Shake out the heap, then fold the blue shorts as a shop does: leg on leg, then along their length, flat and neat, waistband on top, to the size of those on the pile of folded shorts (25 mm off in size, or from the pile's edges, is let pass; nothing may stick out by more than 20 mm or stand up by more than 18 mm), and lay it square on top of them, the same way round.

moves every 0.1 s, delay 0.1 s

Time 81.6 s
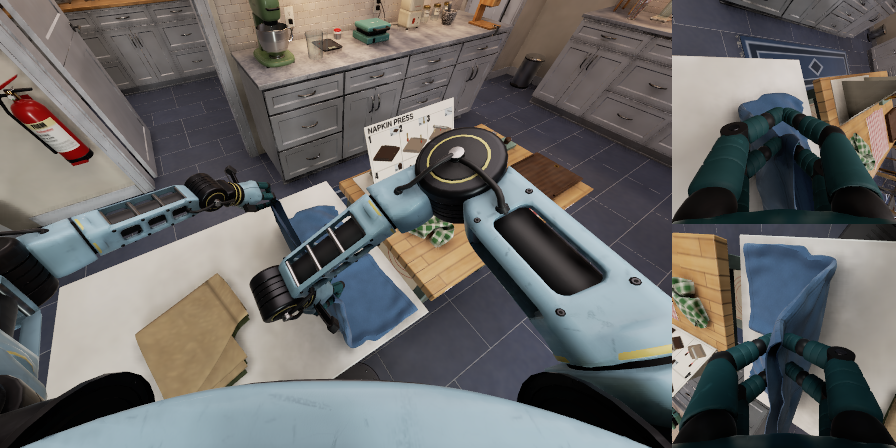C554 R496637296534589531433546442000t518488628i519505627m481507628r481492628e539548302 L447633371536572559581444519000t519503631i519494632m481491630r481504631e389570275 E500554

R518499505500500499500 L516498506500499500500 B494513500
R518499505 L517498507 B494514499
R518499505 L517498507 B494514499
R519500505 L517499507 B494514500
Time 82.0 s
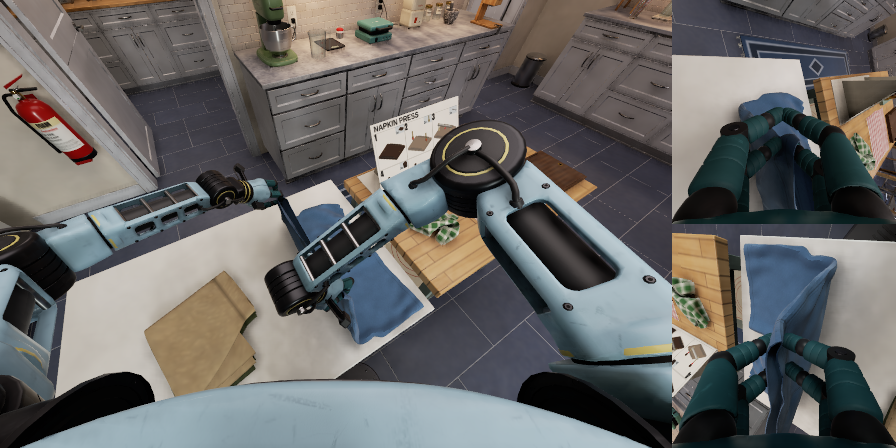C554 R502637299535589531433546442000t518488628i519505627m481507628r481492628e543547303 L452633373536572559581444519000t519503631i519494632m481491630r481504631e392571279 E500554

R520500506 L519498508 B493515500
R521499506 L519498508 B493515499
R521499506 L519498507 B493515499
R521499506 L520498507 B493515500
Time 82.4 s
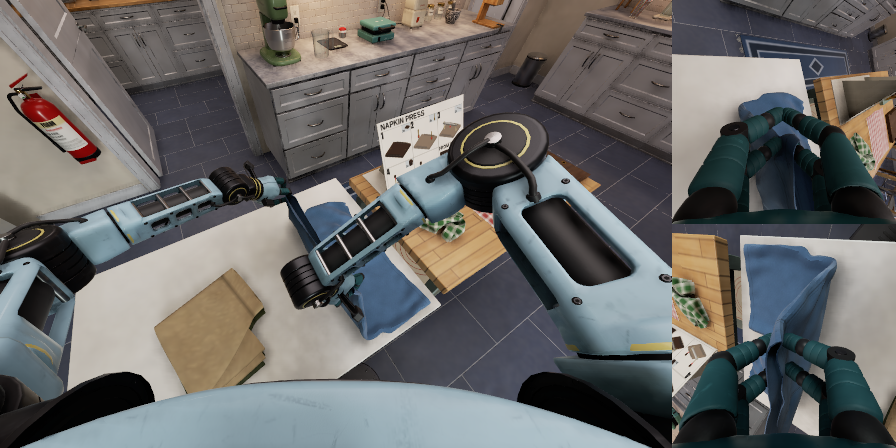C554 R508637302535589531433546442000t518488628i519505627m481507628r481492628e549545304 L459633376536572559581444520000t519503631i519494632m481491630r481504631e396573283 E500554

R521499506 L520498508 B493516500
R521499506 L520498508 B493516499
R521499506 L519498508 B493516499
R521500506500499500500 L519497508 B493515500
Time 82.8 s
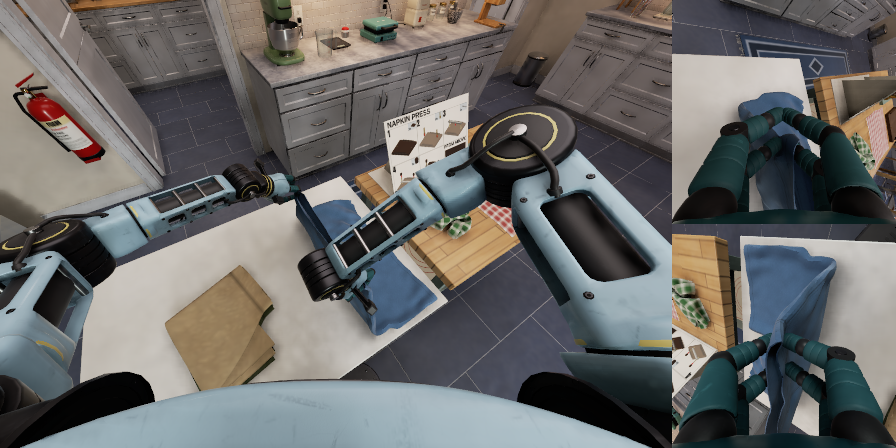C554 R515637305535589531433546442000t518488628i519505627m481507628r481492628e555543304 L465633379536572559581444520000t519503631i519494632m481491630r481504631e401574286 E500554

R521500506 L519497508 B494515500
R521499506t500520490 L520498508 B494515499
R520499506 L519498508 B493515499
R519499506m500472481 L518499508 B493515500
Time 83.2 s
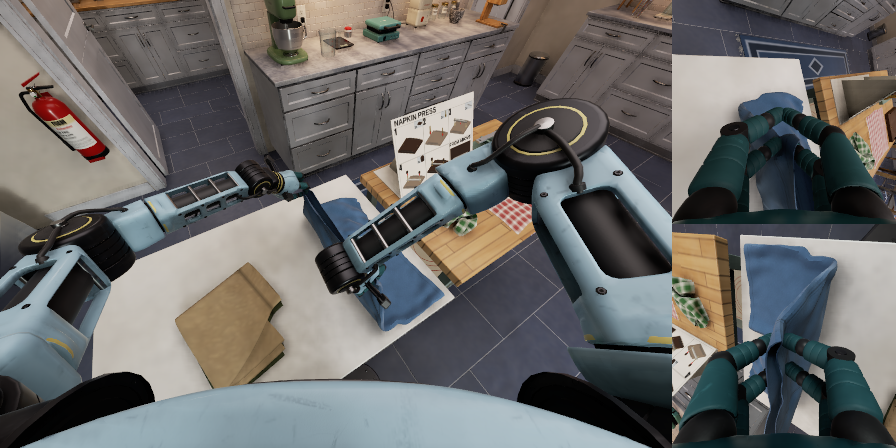C554 R521637308534589531434546441000t518489628i519505627m481507628r481492628e562541304 L472633382536572559581444520000t519503631i519494632m481491630r481504631e407575289 E500554

R519499505 L517498506 B494514500
R518499505r500529481 L516498506 B494513500
R518500505 L516498507 B494513500
R517500505 L516498506 B495512499
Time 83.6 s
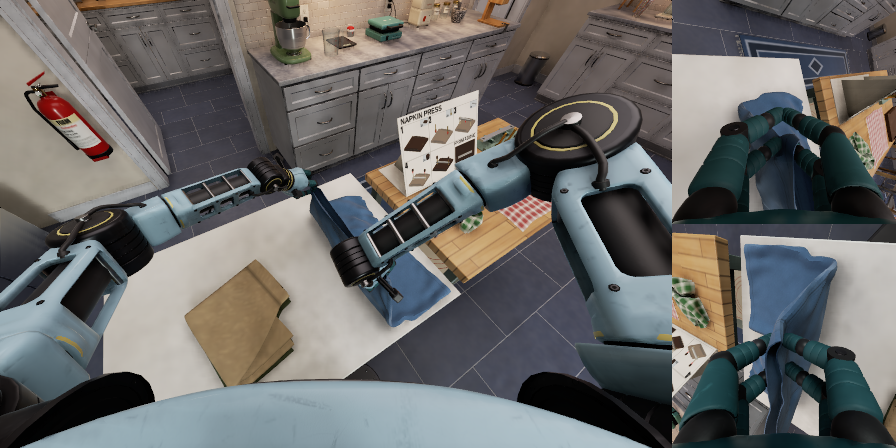C554 R527637311534589531434546441000t518489628i519505627m481507628r481492628e567540303 L478633384536572559580444520000t519503631i519494632m481491630r481504631e412575292 E500554

R516500504e511494497 L514499506 B495511499
R515499504 L513499506 B495511500
R514499503 L513498505 B496510500
R512499503 L511497504501499500500 B496509500
